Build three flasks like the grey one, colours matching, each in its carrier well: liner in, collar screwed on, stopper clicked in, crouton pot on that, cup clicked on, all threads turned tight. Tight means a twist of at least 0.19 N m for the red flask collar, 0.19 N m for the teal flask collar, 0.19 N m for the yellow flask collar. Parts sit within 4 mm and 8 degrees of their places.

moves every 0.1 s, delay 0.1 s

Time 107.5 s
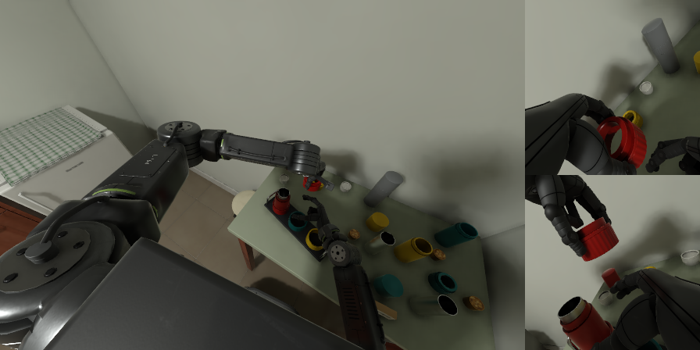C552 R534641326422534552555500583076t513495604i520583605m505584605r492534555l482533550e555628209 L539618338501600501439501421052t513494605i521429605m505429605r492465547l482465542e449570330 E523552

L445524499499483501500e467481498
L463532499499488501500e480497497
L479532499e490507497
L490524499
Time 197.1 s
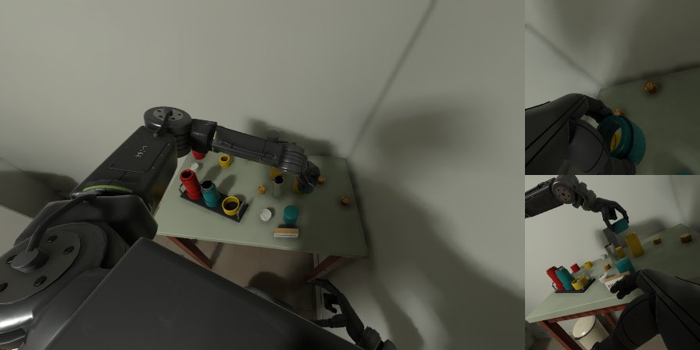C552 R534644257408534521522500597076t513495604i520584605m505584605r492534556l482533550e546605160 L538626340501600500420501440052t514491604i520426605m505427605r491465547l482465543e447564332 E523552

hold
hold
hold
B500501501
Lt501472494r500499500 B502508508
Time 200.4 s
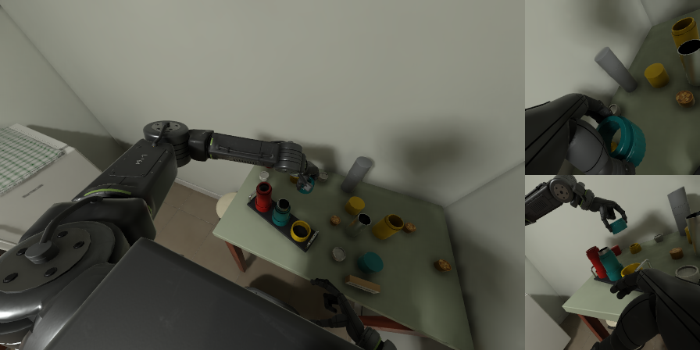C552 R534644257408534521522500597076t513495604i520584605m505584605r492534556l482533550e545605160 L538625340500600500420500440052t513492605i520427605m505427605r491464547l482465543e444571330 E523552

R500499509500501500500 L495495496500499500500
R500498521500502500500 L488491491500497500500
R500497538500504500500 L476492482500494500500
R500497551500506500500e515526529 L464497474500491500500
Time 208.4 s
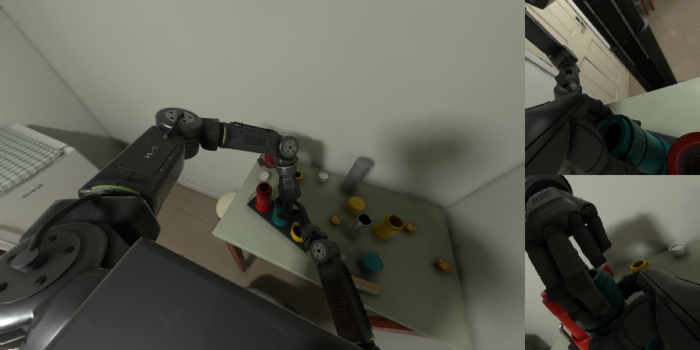C552 R519647326416534543545500589051t513506604i520569605m505570605r492534548l482534544e556628213 L519636327502600500483500599057t514493604i519423605m505424605r491464547l482465543e451565332 E523552

L500499499500486500500t499508500i500495500r500503503e490498500
L500499499500472501500t499505500i500498500m500496500r500502505l501502505
L499499499500455501500t499501500i500503500m500501500r500501503l500501503e466493498
L499499498500443500500m500503500r500500502l500500503
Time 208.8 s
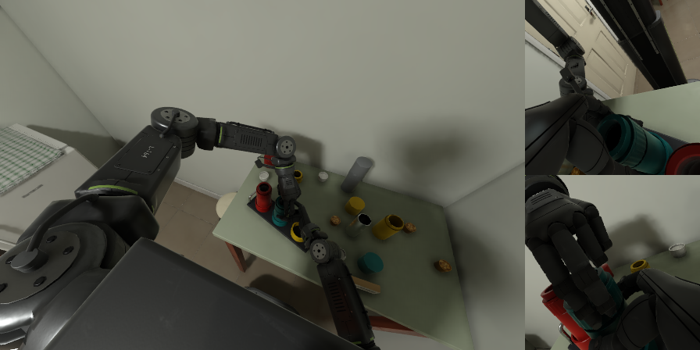C552 R519647326416534542545500589051t513506604i520569605m505570605r492534548l482534544e556628213 L519636327501600501468500595070t513501604i520418605m505418605r492466551l482466546e449564332 E523552

L498499498500435500500r500500502l500500501e455484495
L499498498500435499500l500500501
L499498498499439499500r500500502l500500501
L500498497499446498500r500500502
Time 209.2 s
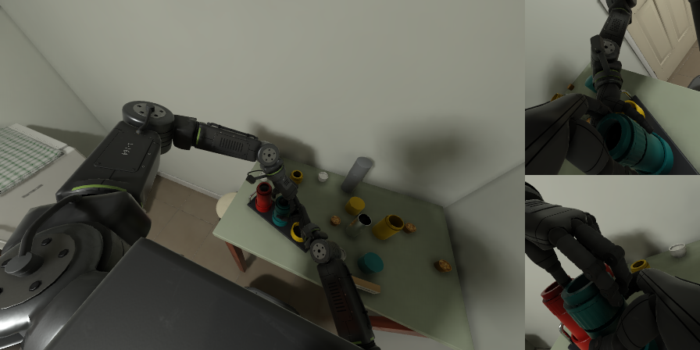C552 R519647326416534542545500589051t513507604i520569605m505570605r492534548l482534544e557628213 L518636327499600502417498556068t513501605i520421605m505421605r492466553l482467548e437560331 E523552

Ri498483497m501485496r500501499l500501499 L501498495499450498500e486487497
L502497494499451498500l501500501e478515492
L502497495499449498500r500500501l501501501
L502497498500444498500
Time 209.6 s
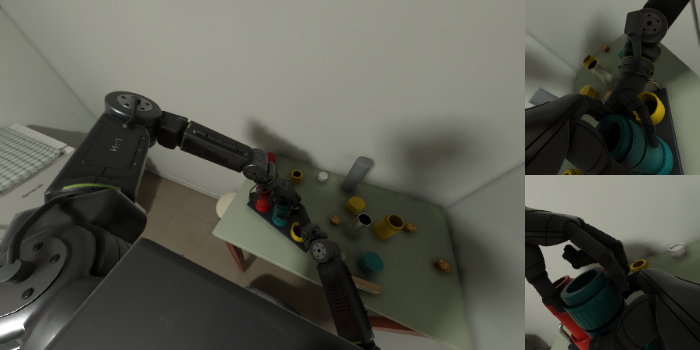C552 R519647326416534542545500589051t513506604i520569605m506570605r492535547l482535543e556628213 L518636326498600500400498506068t513501605i520421605m505421605r492466555l482466549e431555330 E523552

Rr499501500 L501497502501437498500t500499500i500502500m500501500
L502497503502439498500t500498500
L502496502502445498500t500491501i500505501m500505500r500500499l500500499
L502497501502460498500t500498500i500501500m500502500r500499500l500500501e513522498
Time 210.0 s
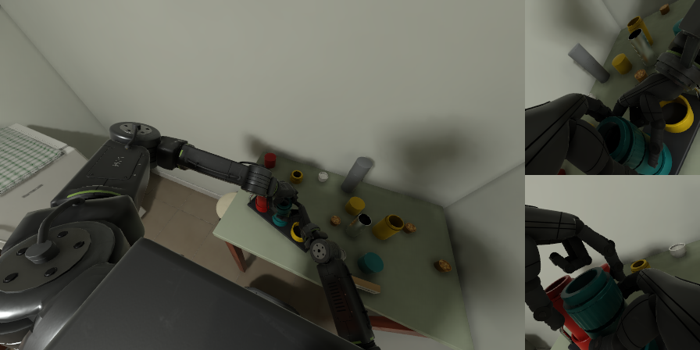C552 R519647326416535542545500589051t513506604i520569605m506570605r491536547l482535543e557628213 L518636326499600499414498449065t513499605i519422605m505422605r492467556l482467550e427569326 E523552

Lt500493500i500504500m500504500r500500499l500500499
Lt500502499i500499499m500499500r500500501l500500501
Li500499500
Lt500503500
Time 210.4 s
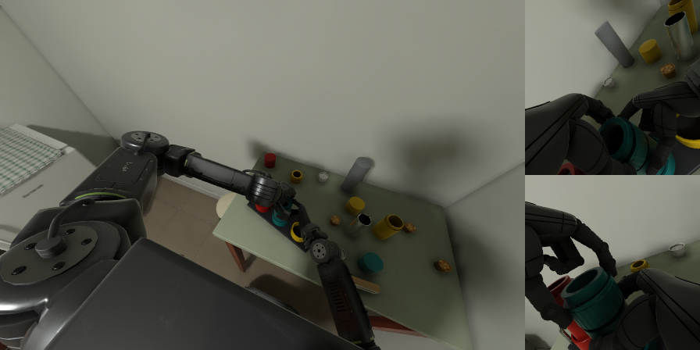C552 R519647326416534542545500589051t513506604i520569605m506570605r491536547l482535543e557628213 L519636326500600500431500428059t512496604i519425605m505425605r492466555l482467550e430575325 E523552

hold
Lt500498500i500501500m500501500
Lt500495500i500505500m500505500
L498499498
Lt501500500i500505500m500505500
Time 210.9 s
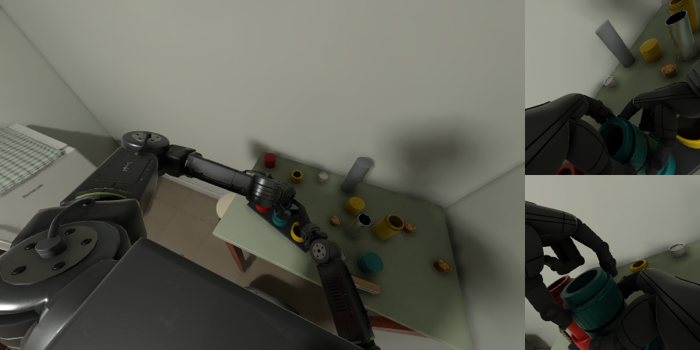C552 R519647326416534542545500589051t513506604i520569605m506570605r491536547l482535543e557628213 L519636326500600500431500427057t512496604i520426605m505426605r492466556l482467550e430575325 E523552

Lt500501500i500501500m500505500
L499500498t500493500i500503500m500503500r500500499l500500499
L500500498500501500500t500483499i500507500m500507499r500500497l500500498
L500500498500508500500t501475497i499512499m500511498l501500498
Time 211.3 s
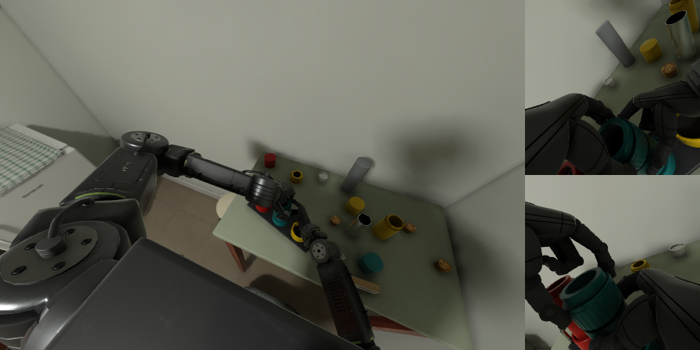C552 R519647326416534542545500589051t513506604i520569605m506570605r491536547l482535543e557628213 L518636326500600500431500427055t513495604i520428605m505428605r492466555l482467550e430575325 E523552

Rt503533493m499486497 L500500499500519500500l501500498
L499500499500535501500t501477497i499514499m500514497r500500498l501499498
L499500499500550501500r500500498
L499500499499558500500r500500498l500500498e497458509
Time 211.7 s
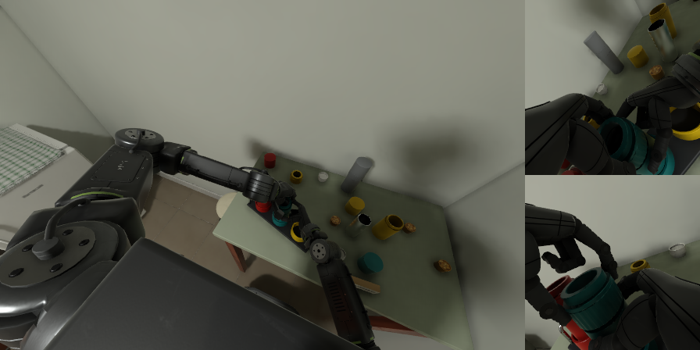C552 R519647326416534542545500589051t513506604i520569605m505570605r491536547l482535543e556628213 L518636326499600500418500443052t513493604i520428605m505428605r492466552l483467547e428573325 E523552

L499500500499560500500
L499500501499557499500r500500498l500500498
L500500503500554499500e520474510
L501500504500551499500
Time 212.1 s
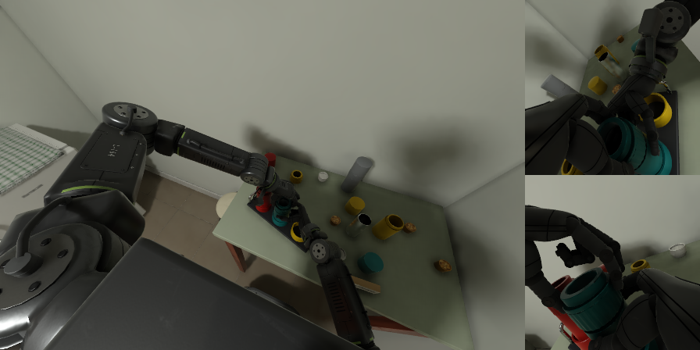C552 R519647326416534543545500589051t513506604i520569605m505570605r491536547l482535543e556628213 L518636326498600500400498502052t511492604i520428605m504428605r492467550l482467545e428560328 E523552

L501499502500554499500t503478497r500499498l500499498
L501499501499560499500
L501499499498565499500
L502500499498569499500e546517506
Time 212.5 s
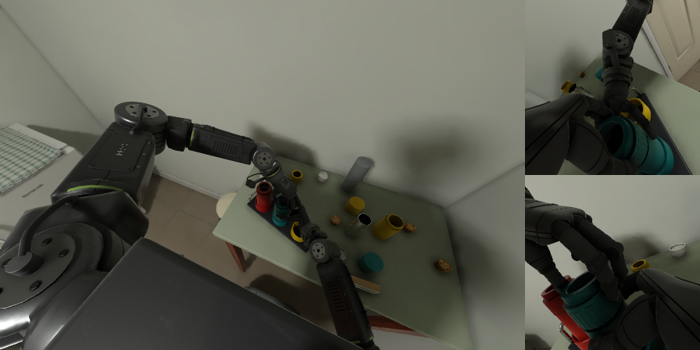C552 R519647327416534543545500589051t514506604i520569605m505570605r491536547l482535543e556628213 L518636327499600501417498555052t515492605i520428605m505428605r492466548l482466543e434560330 E523552

L502499498498565499500t498478497r500499499l500499499
L502499498499557500500e549500505
L501499499499543500500t499489499i499507500m500507499e542494504
L501499499500527500500t501500500i500499500m500501500r500501501l500501501
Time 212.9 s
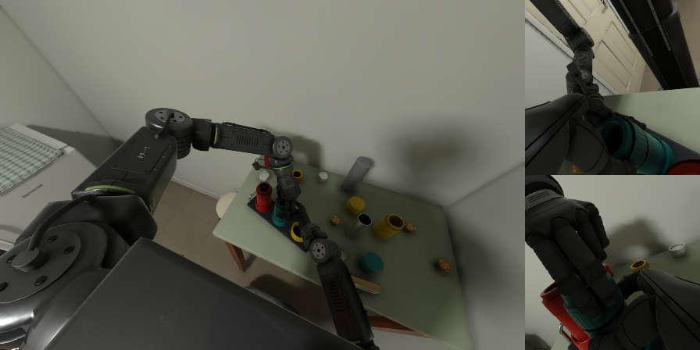C552 R519647326416534543545500589051t514506604i520569605m505570605r491536547l482535543e556628213 L519636327500600500467500594052t514493605i520428605m505428605r492465547l482465542e446565331 E523552

Lt501501500m500499500
Lt501501500i500499500m500499500
Lt500502500i500499500m500498500
Lt500503500i500498500m500498500
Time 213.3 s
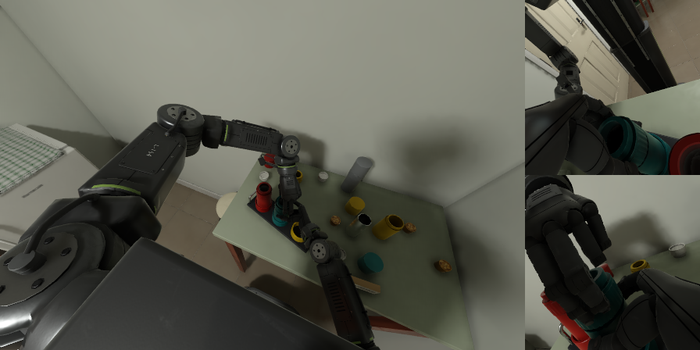C552 R519647326416534543545500589051t514506604i520569605m505570605r491536547l482535543e556628213 L519636327500600500483500599056t515494604i520425605m504426605r492466548l482466543e453563332 E523552

L499500499500494500500t499507500i500494500m501494500r500500502l501501502
L499500499500484500500t498505500i500494500r500499504l501501503e488498500
L499500499500468500500i500497500m501497500r500500504
L499499499500453500500i500501500e463492498
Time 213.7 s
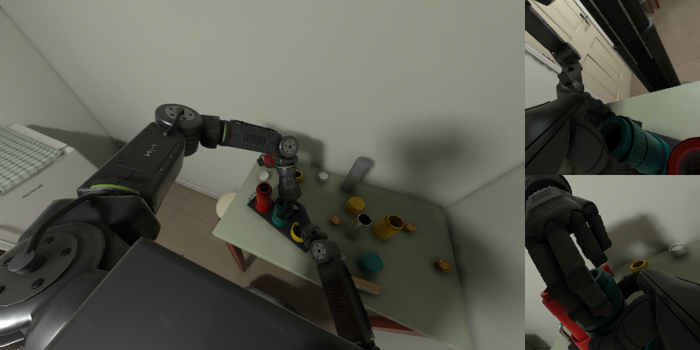C552 R519647326416534542545500589051t514506604i520569605m505570605r491536547l482535543e556628213 L519636327500600500476500597068t514500605i520419605m505421605r492466551l482467546e452563332 E523552

L499499499500441500500l500500503
L499499499500434500500r500500502e459482496
L499499498500437499500
L500498498500447499500l500500501
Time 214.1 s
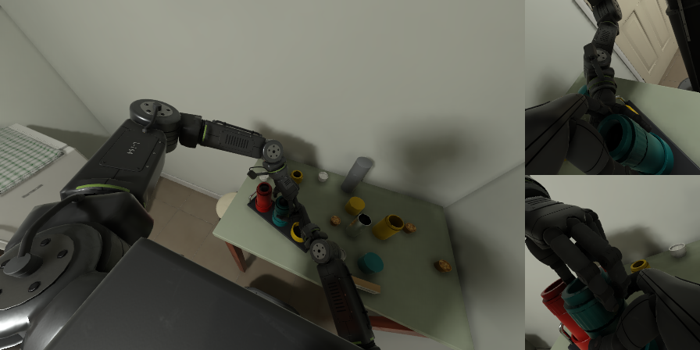C552 R519647326416534542545500589051t513506604i520569605m505570605r491536547l482535543e557628213 L518636327499600501426498567067t513501605i520421605m505421605r492466554l482467549e441560331 E523552

L500498497500458498500r499500502l500500501
L501498497500465499500e508463502
Re502500502 L500499497499469499500r500500501e513464502
Rt501532494 L500498496499469499500e501486500
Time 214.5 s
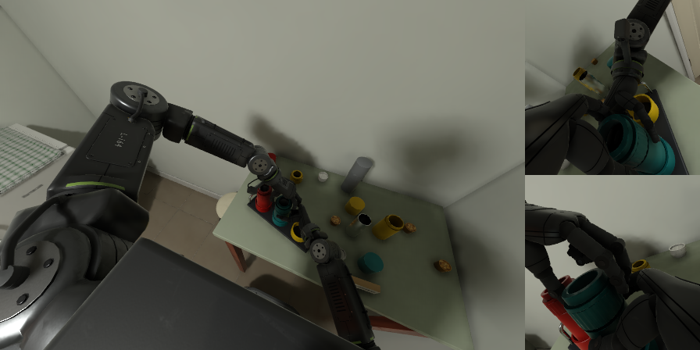C552 R519647326416534542545500589051t513506604i520569605m505570605r491536547l482535543e557628213 L518636327499600501404499526067t513501605i520421605m505421605r491466555l482467550e436551331 E523552

Re502501501 L500499495499468499500e481519495
L501498496499465499500
L501499499501462499500
L500498502501453499500t499500500
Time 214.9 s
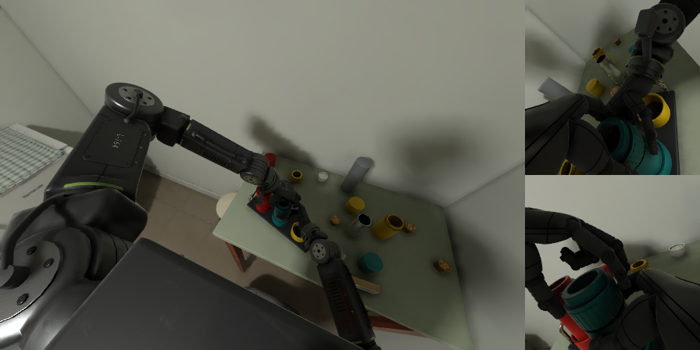C552 R519647326416534542545500589051t513506604i520569605m505570605r491536547l482535543e557628213 L518636325499600499400499494067t513501605i520421605m505421605r492466556l482467550e433551330 E523552

L501498502502445499500t499497500i500503500m500503500e492547491
L502498501502444499500t500494500
L502497501502451498500t500498500
L502498500501466498500
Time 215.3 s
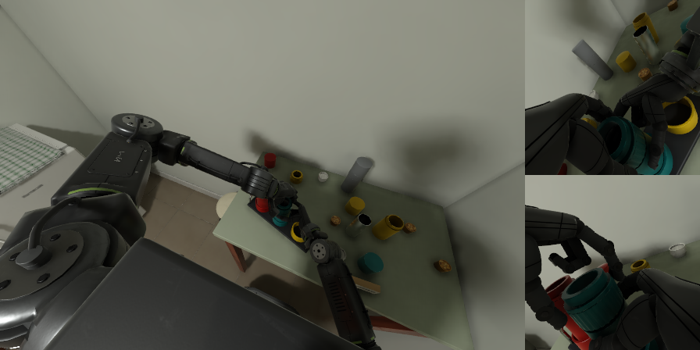C552 R519647326416534542545500589051t513506604i520569605m505570605r491536547l482535543e557628213 L518636326499600499417499444061t513497605i520423605m505423605r492466556l482467550e429566328 E523552

L501499499501481499500
hold
L500499499
hold
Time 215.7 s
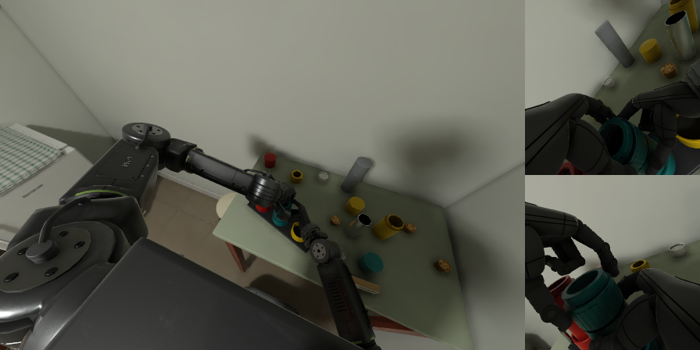C552 R519647326416534542545500589051t513506604i520569605m505570605r491536547l482535543e557628213 L519636326500600500431500427062t513498605i520423605m505423605r492466556l482467550e431571327 E523552

hold
L499500498t500497500i500503500m500503500
L498500497500501500500t500495500i500505500m500505500
Li500505500m500505500
Lt500495500i500505500m500505500
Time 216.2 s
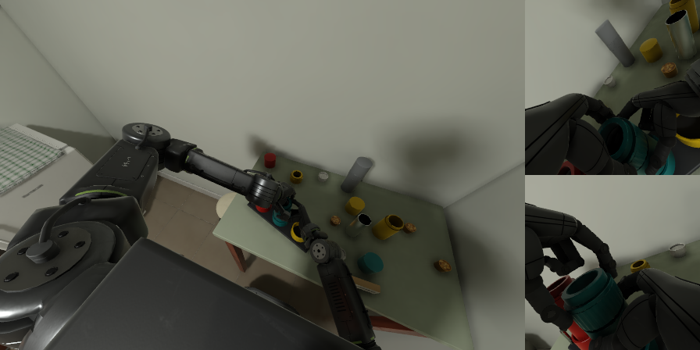C552 R519647326416534542545500589051t513506604i520569605m505570605r491536547l482535543e557628213 L518636326500600500431500427056t513495605i520427605m505426605r492466556l482467550e431571327 E523552

Li499503500m500502500
Rt503533494i499484498 L500499498500502500500t500487499i499507500m500506499r500500498l500500498
L500499499500511500500t501478498i499511500m500511499
L500500499500523501500t501477497i499512499m500512498r500500497l501500498
L499500500500540501500t501477497i499514499m500514498l501499498e490475502
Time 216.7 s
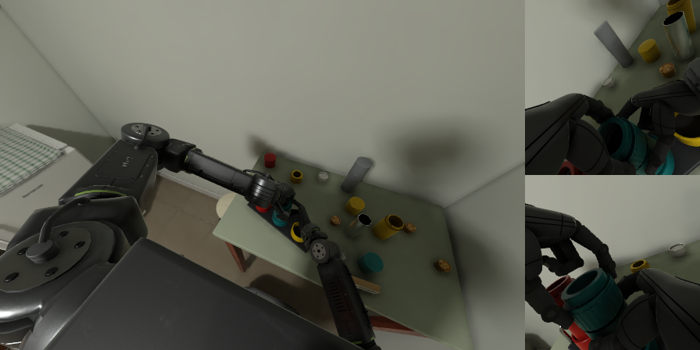C552 R519647326416534542545500589051t513506605i520569605m505570605r491536547l482535543e557628213 L518636326500600500429500429053t513493604i520427605m505427605r492466554l482467548e431571327 E523552

L499500499500553501500r500500498
L499500500499554500500r500500498l500500498e502455508
L500500500499549499500m500513498r500500498l500500498
L500500500499543499500
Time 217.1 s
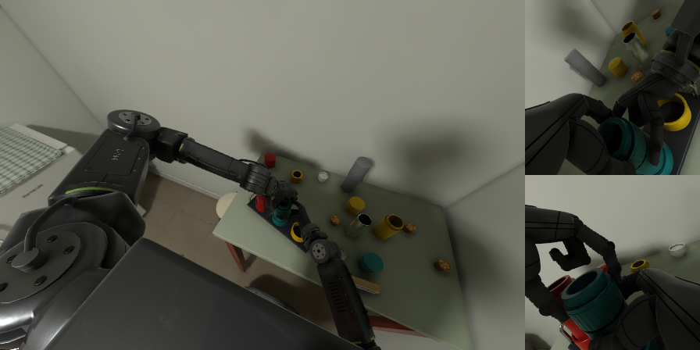C552 R519647326416534543545500589051t513506605i520569605m505570605r491536547l482535543e557628213 L518636326498600500405499468052t513492605i520428605m505427605r492466552l482466546e428562328 E523552

L499500501500539499500r500500498l500500498e535450510
Re500501501 L500499502501536500500e522475506
L500499503501533500500t503477497r500500498l500499498
L501499502500533500500
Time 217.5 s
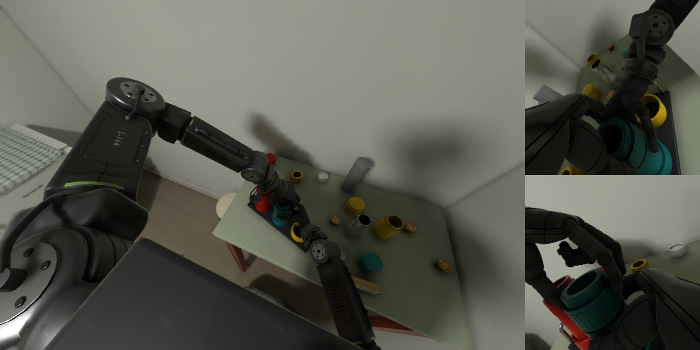C552 R519647326416534543545500589051t513506605i520568605m505570605r491536547l482535543e557628213 L518637326499600500401499512052t512492605i520428605m505427605r492466549l482466544e436549331 E523552

L500499500499537499500
L500500499499547500500t499477497r499499499
L501500499499557500500e522530502
L502500498499564500500
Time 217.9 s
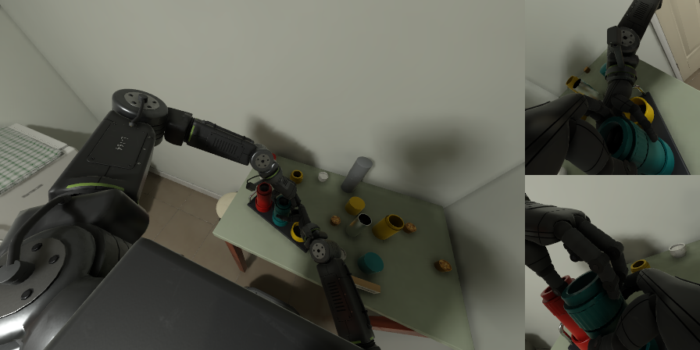C552 R519647326416534543545500589051t514506605i520569605m505570605r491536547l482535543e557628213 L518636327499600501412499547052t514493605i520428605m505428605r492466548l482465543e436556331 E523552

L502500498499565500500e548515505
L502500498498559500500e549506504
L501499499499548500500t499485499i499509500m500508499r500499500
L500499499499531500500t500496500i500502500m500502500r500499500
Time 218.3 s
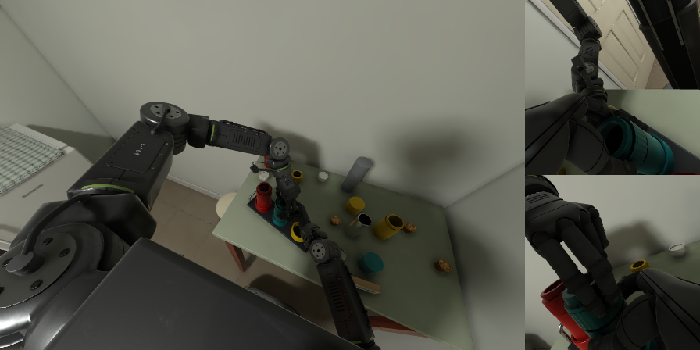C552 R519647326416534543545500589051t514506605i520569605m505570605r491536547l482535543e557628213 L519636327500600501457499590052t514493605i520428605m505428605r491465547l482465543e447562332 E523552

L500499499500517500500t500501500i500499500m500499500r500501500
Lt500501500i500499500m500499500r500501500
Lt500502500i500498500m500498500
Lt500502500i500498500m500498500
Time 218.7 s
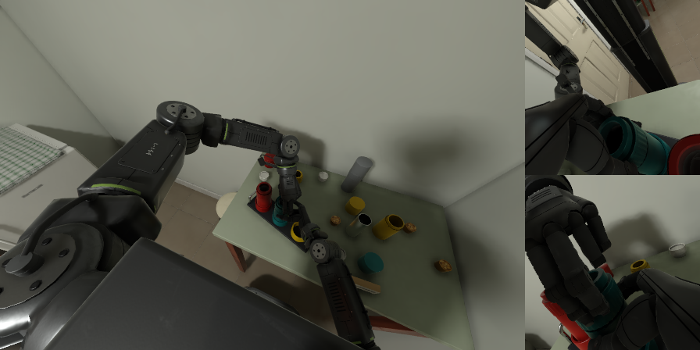C552 R519646326416534543545500589051t514506605i520569605m505570605r491536547l482535543e556628213 L519636327500600500483500599056t515494605i520426605m505426605r491466548l482465543e453561332 E523552

L500500499500498501500t499506500i500495500m500494500r500500501l500500501
L500500499500487500500m500495500r500500505l501502502
L500500499500474500500t499504500m500498500l500502504
L499499499500457500500i499500500r500500503l500501503e465496498
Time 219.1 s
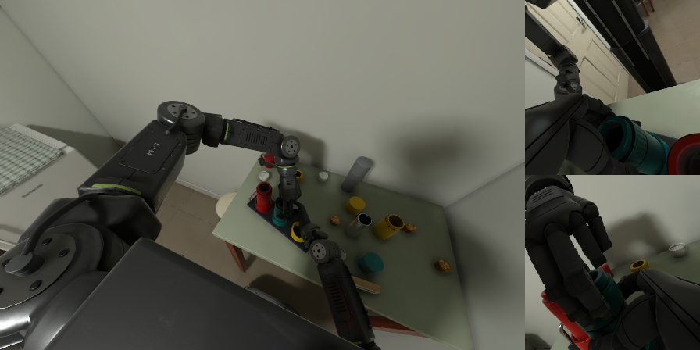C552 R519646326416534542545500589051t513506605i520569605m505570605r491536547l482535543e557628213 L519636327500600500481500598066t514499605i521421605m505421605r492466549l482466544e453561332 E523552

L499499498500444500500t499500500r500500502l500500502
L498499498500436500500r500500502l500500501e457483496
L499499498500436499500l500500501
L500498498500447499500r500500502l500500501
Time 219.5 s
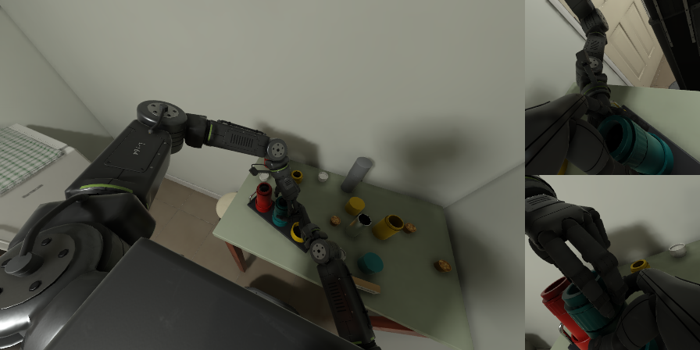C552 R519647326416534542545500589051t513506605i520569605m505570605r491536547l482535543e557628213 L518637327499600501436499577067t513500605i520421605m505421605r492466553l482467547e442560331 E523552

L501498498500460498500l500500501e488476499
L501498498500470499500l501500501
L500499498500475499500r500500501l501500501e510469502
Re500500501 L500499498500477500500l500500501
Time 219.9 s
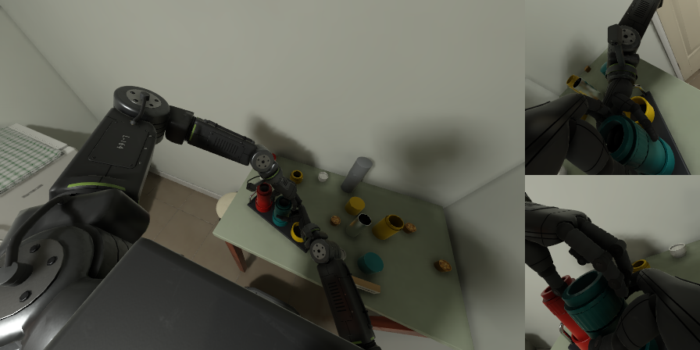C552 R519647326416534542545500589051t513506605i520569605m505570605r491536547l482535543e557628213 L519636327499600501407499537067t513500605i520421605m505421605r492466555l482467548e436552331 E523552

L500499497499478500500l500500502e522464501
L500499495499476500500e496498499
Rt501532493 L500499495499472500500e472530496
L500499498500467499500e460550492
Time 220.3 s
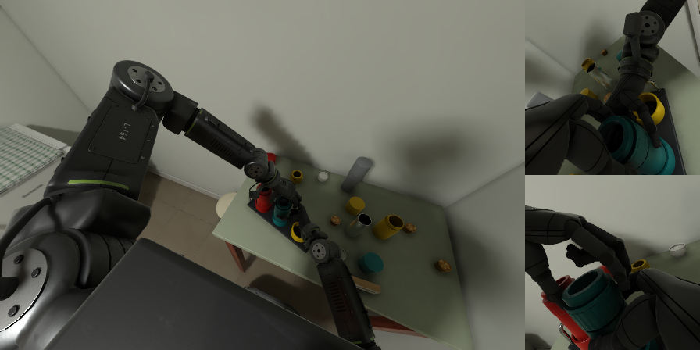C552 R519646326416534542545500589051t513506605i520569605m505570605r491536547l482535543e557628213 L518636326499600500401499514067t513500605i520421605m505421605r492466556l482467550e441543331 E523552

L499499502501462499500
L500498503502452499500
L501498502502444499500t500499500i500503500m500502500
L502498501502444499500t500498500i500502500e502542494
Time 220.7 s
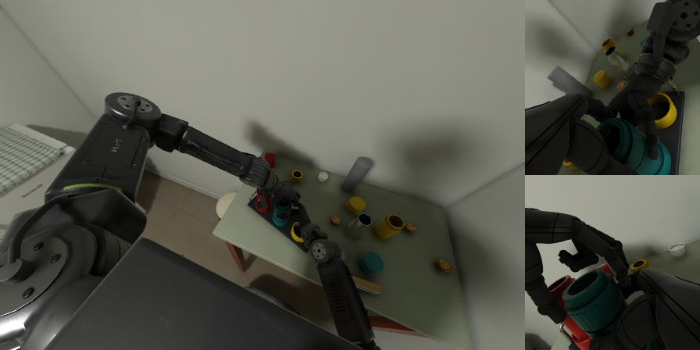C552 R519647326416534542545500589051t513506605i520569605m505570605r491536547l482535543e557628213 L518636325499600499402498478067t513500605i520421605m505421605r492466556l482467550e431558329 E523552

L502497501502451498500t500490501i500505501m500505500r500500498l500500498
L501497500502466499500t500499500i500501500m500501500r500501500l501500500
Lt500492500i500505500m500504499r500500499l500500499
Lt500503499i500499500m500499500r500500501l500500501
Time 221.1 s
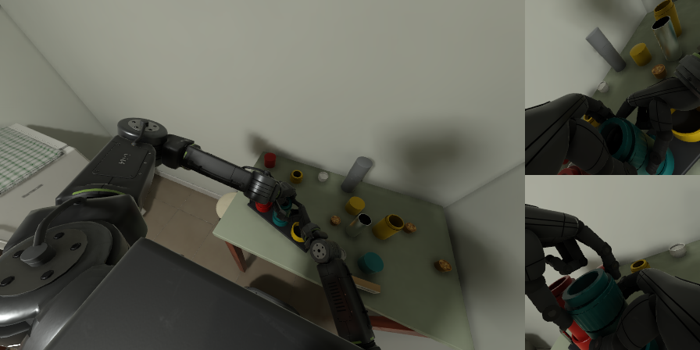C552 R519647326416534542545500589051t513506604i520569605m505570605r491536547l482535543e557628213 L518636326500600499426499432058t512495605i520425606m505425605r492466555l482467549e431569328 E523552

hold
Lt501504499i500497500
L500500499500500500500m500499500
Lt500497500i500501500m500503500
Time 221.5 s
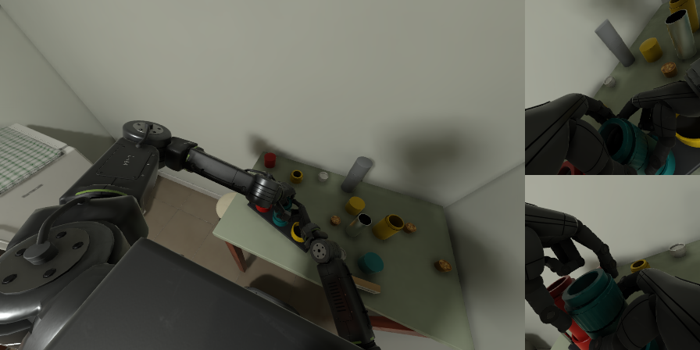C552 R519647326416534542545500589051t513506604i520569605m505570605r491536547l482535543e557628213 L519636326500600500432500427061t512498604i520424606m505424605r492466556l482467550e432570328 E523552

L500500498t500493501i500503500m500505500
Rt503532493 L499500497500501500500i500504500
Lt500498500i500503500m500505500
Lt500501500i500504500m501500500
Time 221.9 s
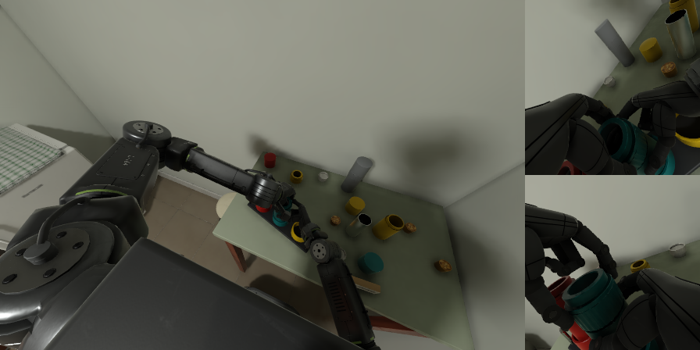C552 R519647326416534542545500589051t513506604i520569605m505570605r491536547l482535543e557628213 L518636326500600500432500427056t513495605i520426606m505427605r492466556l482467550e432570328 E523552

Lt500497500i500501500m500502500
L499500499500502500500t501487500i500505500m500506499r500500498l500500498
L499500499500511500500t501479498i500509500m500511498l501500498
L499500499500523500500t501478497i499511499m500513497r500500497
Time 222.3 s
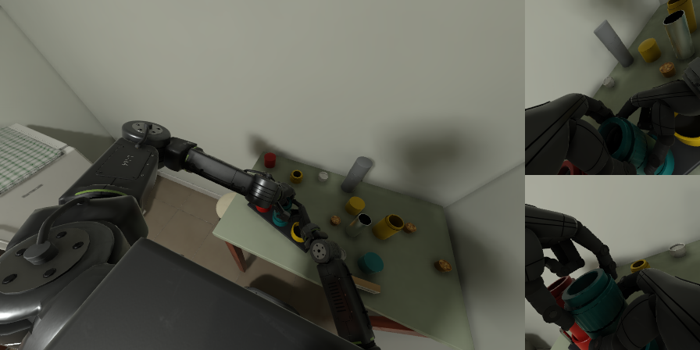C552 R519647326416534542545500589051t513506604i520569605m505570605r491536547l482535543e557628213 L518636326500600500430500428054t513493605i520427606m505427605r492466555l482467549e432570327 E523552

L500500499500540500500t500478497i499513499m500514498l501500498e487476501
L500500499499552500500r500500498
L500500500499553500500r500500498l500500498
L500499500499548499500r500500498l500500498e516452510
